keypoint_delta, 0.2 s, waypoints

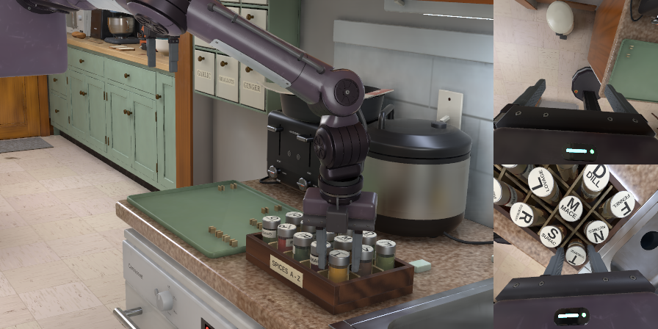R 156 452 1111, 5 99 17, 97 0 -24, 42. L -217 235 1910, 0 100 0, 55 0 -83, 110. Base. Camera 527, 0 25 97, 100 -1 0

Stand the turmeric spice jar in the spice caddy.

R499490500501501500501501500 L500500500501500500501500500 B500500500
